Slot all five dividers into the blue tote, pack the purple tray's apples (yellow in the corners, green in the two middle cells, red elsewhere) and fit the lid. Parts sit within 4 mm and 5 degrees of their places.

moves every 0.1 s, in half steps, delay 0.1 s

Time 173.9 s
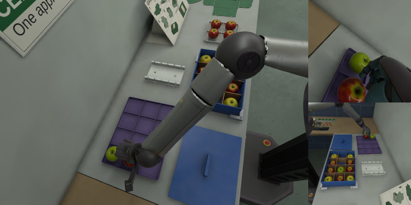C560 R447679285499600501408499538041t515508625i515586626m506543574r490540566l479539559e534572314

Rt500504500i500496500m500500499r500500499
Rt500498500i500496500m500501500r500500501
R503498500
Rt500504500r500501500
Rt501511500i501494500m500500498r500500497l500501498
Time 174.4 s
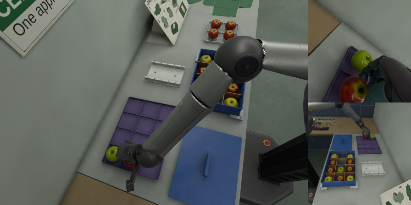C560 R447681285498600501408498538041t515507625i515582626m506544574r490540567l479539559e534574313

Rt501516499i501490499m500500497l501500497
Ri501489499m500500497r500500497l501500497
Rt500514499i501487499m500500497r500500497l501501497
Rm500500497r500500497l501500498
Rm500500497r500500497l500500498
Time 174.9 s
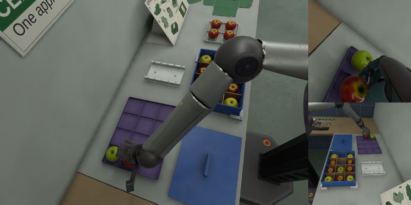C560 R448681285499600501408498538038t515511625i515583625m506544570r490540562l479539556e534574313

Rm500500497r500500497l500500498
hold
R501488501t501513499m500500497r500501497l500501498
R503468500
R506436503500496500500m500500497
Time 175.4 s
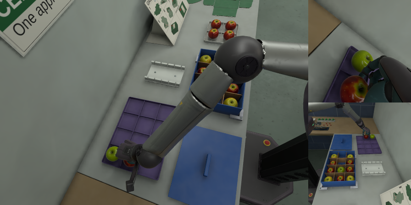C560 R447681285499600501408498538038t515511625i515582626m506544565r490541558l479540552e534573313

R510406507500488500500e517432534
R529392519500480500500m500501498r499501499l500501499e529410553
R551394536500472500500e543396570
R578414551500470500500e555394576
R597440564500470500500r500502499e560404578
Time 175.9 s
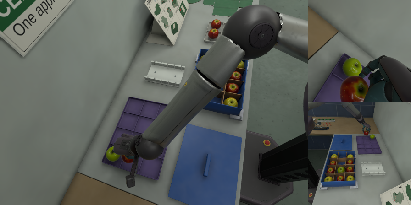C560 R452663288498600501404498528038t515511625i515582626m506545563r490542556l478541551e540554324

R610468571499472499500
R617486575499474499500
R620496578499474499500
R620500578499476499500
R620502578499476499500
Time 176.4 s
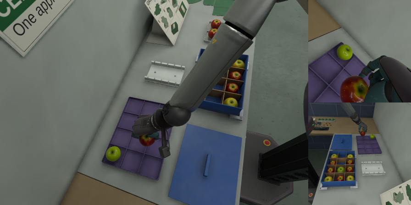C560 R474657303498600500400498508038t515511625i515582626m506545562r490543556l478541551e554540340

R620502578500476500500
R620502578500476500500
R620500578500474500500
R618500576499474499500
R620500575500474497500e623510597
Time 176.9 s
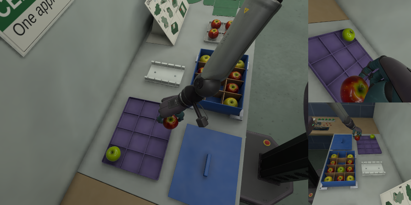C560 R498657319498600500400498491038t515511625i515582626m506545562r490543556l478541551e573538362

R618502576500476497500e634520594
R618502576500476500500e643522583
R618500576500476500500e641510562
R618500576500476500500t502513499e633496538
R617500575499476499500
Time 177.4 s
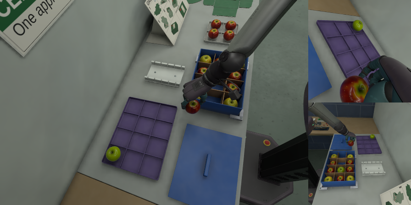C560 R522658335498600500404498473038t515511625i515582626m506545562r490543556l478541551e601541378

R614500575499476499500
R603500567500478500500
R583500553500482500500e548464480
R558500535500488500500e525474483
hold
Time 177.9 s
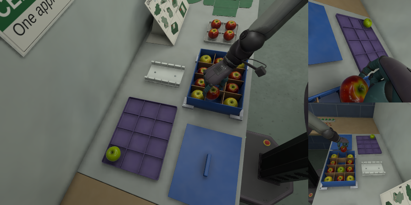C560 R542658349498600499409498459038t516511625i515582626m506545562r490543556l478541551e617535376

R513498507
hold
hold
hold
hold
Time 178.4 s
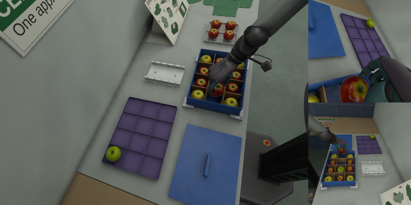C560 R545658351498600499409498458038t516511625i515582626m506545562r490543556l478541551e617533375

hold
R500500497
R499500496
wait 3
R504530499
R506560497
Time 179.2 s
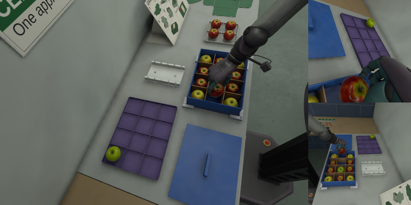C560 R544658350498600499409498458038t516511625i515582626m506545562r490543556l478541551e616535376

R506586497t500513499
R506590497
R504576499
R503554497t500510499i501490499
R501528499t500503500i500497500
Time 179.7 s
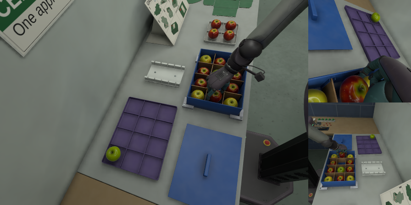C560 R545673350499600499409498458038t516511625i515582626m506545562r490543556l478541551e618551385

Rt500499500i500501500
Rt500499500i500502500
hold
hold
R500478497
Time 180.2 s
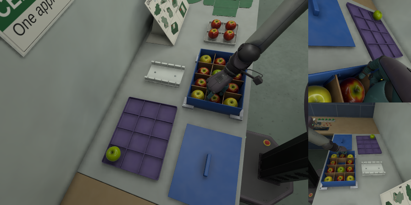C560 R545677350498600499409498458040t516509625i515583626m506545562r490543556l478541551e619556387

R497454494t500496500i500506500
R477428486i500506500m500499502r500499501l500499501
R453418474500504500500i500504500m500499506r500499502l501498503
R420434459500506500500i500501500m500498507r500498506l501498505
R397458445500506500500m500500506
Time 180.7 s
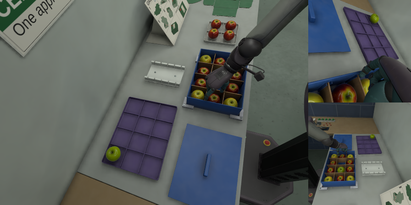C560 R541666348498600499409498458046t516505625i515589626m506544566r490542558l478540553e613543381

R382482441500506500500m500500505r500499503
R378494439500506500500m500500504r500500502l500500502
R376498438m500500503r500500502
R378500437500506500500r500500502l500500502
R378498437501506501500t499500500m500500501r500500502e385516458
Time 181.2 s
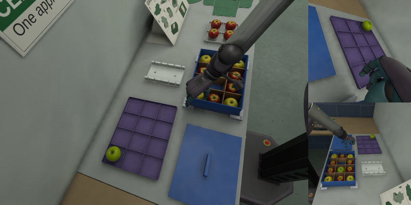C560 R517663336499600499407499462046t516505625i515589626m506544573r490541563l478539557e590545377

R376500438501506501500r500500502l500500502
R376500438500506503500
R376500438r500499501
R378500437500506500500r500499501
R376500438500506500500
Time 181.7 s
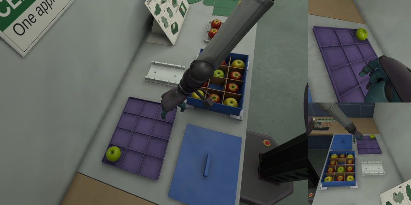C560 R494663325499600499406499466046t515505625i515589626m506543574r490541565l478539559e571546366

R376498438501506501500e377468302
R373494438501506504500e391486288
R372490437e411510293
R373492435500504503500e427536311
R375494437501504501500e440560332
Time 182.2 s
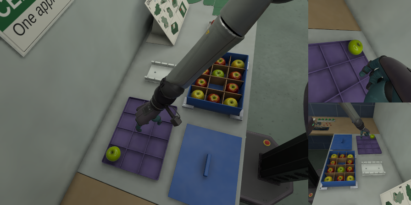C560 R465664311499600499405498470046t515505625i515589626m506543574r490540566l478539559e544543320

R376496438501506501500e451578355
R378498439501506501500e459596376
R379500438500506500500e465616399
R385516441500506500500
R395532445499508501500
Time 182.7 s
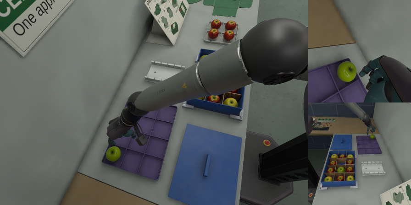C560 R439664298499600500404499473046t515505625i515589626m506543574r490540566l478539559e536563295

R426548459500506503500
R460554475
R487540490
hold
R500504503
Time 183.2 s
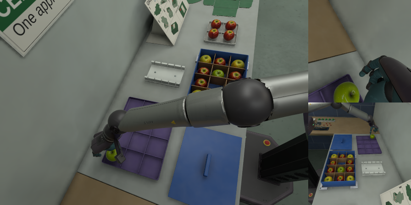C560 R427672291499600500403499476046t515505625i515589626m506543574r490540566l478539559e533582292

R503500503500502500500
R503500503
hold
hold
hold
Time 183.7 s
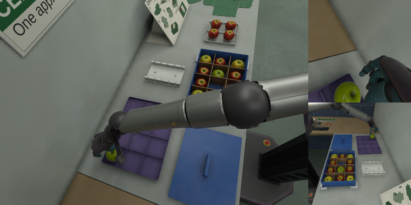C560 R427673291499600500403499477046t515505625i515589626m506543574r490540566l478539559e533584292

hold
hold
R504496504
R506494506
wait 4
R504516501
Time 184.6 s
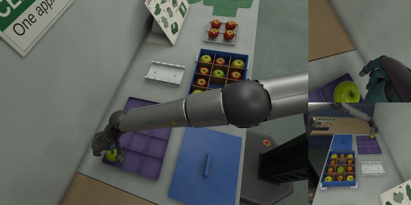C560 R427673292499600500403499477046t515505625i515589626m506543574r490540566l478539559e533583292

R504534501t500503500i500497500
R504550501i500496500l501500500
R504548501i500497500
R504532501t500503500i500497500
Rt500501500i500500499
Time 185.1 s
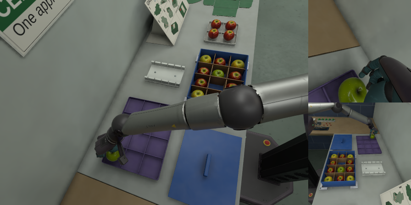C560 R427680292499600500403499477042t515507625i515585626m506543574r490540566l479539559e533589293

Rt500503500i500496500
Rt500503500i500495500
Rt500503500i500494500
Rt500502500i500497500
Rt501507500i501493500m500500498r500501498l500500499
Rt501513499i501488499m500500497r500500497l500500497
Rt501513499m500500497
Rt501514499i501487499m500500497r500500497l501500497
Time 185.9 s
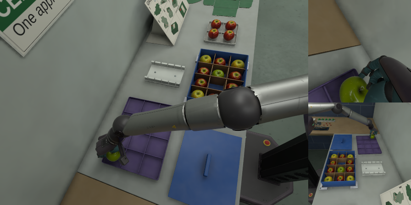C560 R427681292499600500403499477038t515510625i515581625m506543572r490540564l479539558e533591294

Ri501486499m500500497r500500497
Rm500500497r500500497l501501498
Rm500500497r500500497l500500498
hold
Rm500500497r500501497l500500498
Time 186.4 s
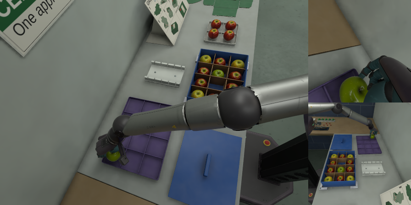C560 R427681292499600500403499477037t515510625i515581626m506544567r490540560l479540554e533591294

hold
Rm500500497l500501498
hold
R504500501m500501498r499501499l500501499
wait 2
R504478501m500501500r500502499l500501499
R506452503
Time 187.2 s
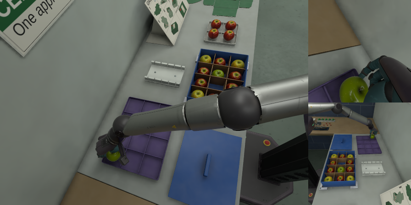C560 R427681292499600500403499477038t515510625i515581626m506545563r490542556l478541551e533591293

R510414504499498501500
R520388511499496501500e504386493
R544384526500494500500e513358507
R570398543500494500500e523348520
R597430561500494500500e532352542
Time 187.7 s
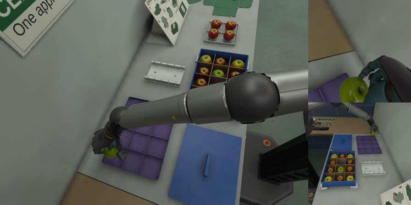C560 R429666293498600499403498475038t515510625i515581626m506545563r490543556l478542550e534574292

R614458569500494500500e535370565
R625482575
R628494575501494499500
R628498575500494497500
R628500575500494497500
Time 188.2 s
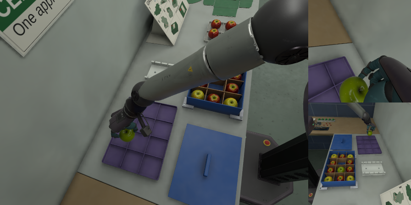C560 R451657307498600500404498472038t515510625i515581626m506545563r490543556l478542550e542546306

R627500576499494499500e557446622
R627502576500494500500e562456625
R627500576500494500500e567464621
R627500576500494500500e569468604
R627500576500494500500e569472587
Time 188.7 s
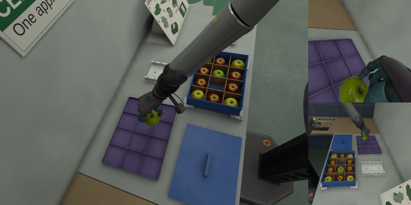C560 R479657324498600499405498468038t515510625i515581626m506545563r490543556l478542550e556533335

R625502575500494500500e566474570
R627502573501494499500e564476557
R627502573501494499500
R627502573499494499500
R625500575499494499500
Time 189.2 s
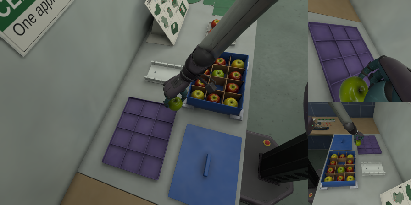C560 R504658339498600500407498464038t515510625i515581626m506545563r490543556l478542550e570527348

R625500575t500514499
R625500575500496500500
R625502575500496500500
R625502575500494500500
R624500573
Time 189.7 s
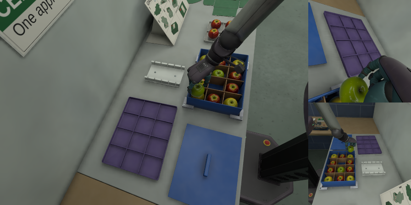C560 R529658355498600499408498461038t515510625i515581626m506545563r490543556l478542550e582524355

R618500571500494497500e548498530
R601500559e541500526
R578500546
R548500525500498500500
hold
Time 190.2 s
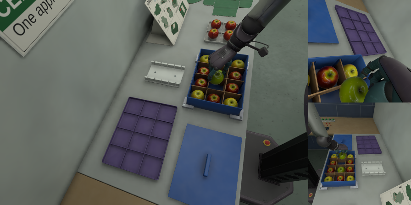C560 R550658368498600499409498458038t515510625i515581626m506545563r490543556l478542550e590524360

hold
hold
R501498499
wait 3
R500498497
hold
R500500497
hold
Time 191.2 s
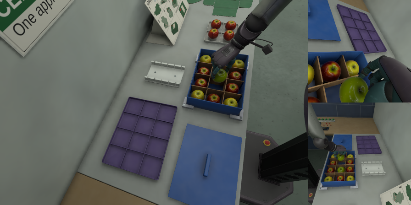C560 R551658369498600499409498458038t515510625i515581626m506545563r490543556l478542550e590524360

hold
hold
R500522497501500496500
R500546497504500493500
R499572496504498493500
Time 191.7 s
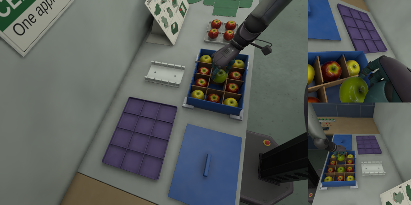C560 R551660369499600500409499458038t515510625i515581626m506545563r490543556l478542550e590525360

R500582497504500493500
R500578497
R503566497
R501550499
R504536499t501511499i501490499
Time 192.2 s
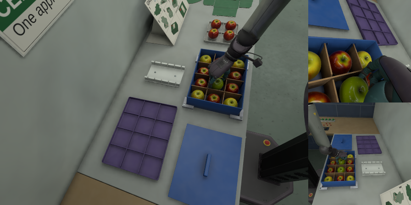C560 R551676368503600501409504458038t515510625i515581626m506545563r490543556l478542550e584538369

Rt500504500i500497500
R501506499t500499500i500501500
Rt500498500i500502500
hold
hold
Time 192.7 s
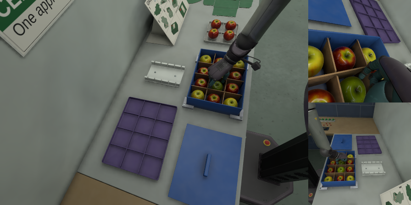C560 R551679369503600502409504458040t515508625i515582626m506545563r490543556l478542550e584540371

Rt500501500
Rt500501500i500502500
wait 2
R500482497i500502500
R500464497e508470483
R500440497i500502500
R501426499i500503500m500500501r500499501l500500501
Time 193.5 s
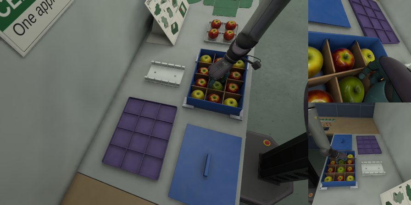C560 R551676368503600502409503458041t515509625i515583626m506545563r490543556l478542550e585536368

R503428500i500501500m500499505r500498504l500499503
R503442500m500498507r500499503l501497504
R501464499m500498508r500498506l500499504
R501482499m500500506r500499504l500499502
Rm500500504l500500502
